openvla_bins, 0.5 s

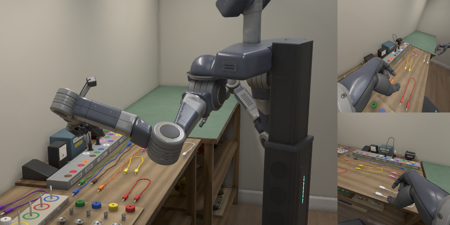R 116 45 2159, -24 93 -27, -96 -18 23, 14, tips 15 26 125, 15 67 125, 6 44 74, -10 40 66, -21 39 60. L -225 60 1614, 58 58 57, 59 19 -79, 13, tips 15 -27 125, 15 -67 125, 6 -43 74, -10 -40 66, -21 -39 59. Base. Camera 681, 0 -97 -24

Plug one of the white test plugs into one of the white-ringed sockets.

98 195 105 93 132 114 38 128 128 128 128 128 128 128 128 128 128 128 128 128 128 128 128 128 128 128 128 128 35 128 128 128 128 128 128 128 128 128 128 128 128 128 128 128 128 128 128
